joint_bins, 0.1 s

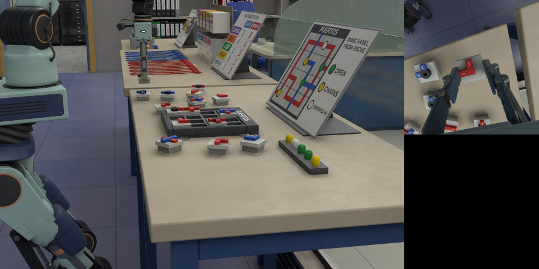R joints -46 41 -8 83 6 57 55, 461 371 929, -1 0 -100, 32 95 0, 46. Torso joints 350. Base. Camera -114 -1401 1217, 40 88 -27, 91 -42 0

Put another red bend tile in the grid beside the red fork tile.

131 120 124 140 131 125 135 65 128 128 128 128
